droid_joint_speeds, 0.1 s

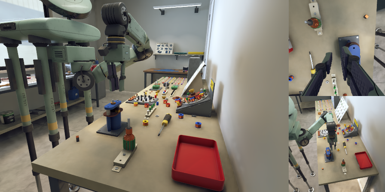R joints -37 114 61 113 56 104 6, 552 -174 210, 1 -1 -100, -100 4 -1, 20. Torso joints 618. Base. Camera 872 -671 331, -38 89 -26, 92 39 1

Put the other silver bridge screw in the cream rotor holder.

[-0.62, -0.35, -0.38, 0.76, -0.11, 0.03, 0.10, 0.83, 0.000, 0.000, 0.000, 0.00]
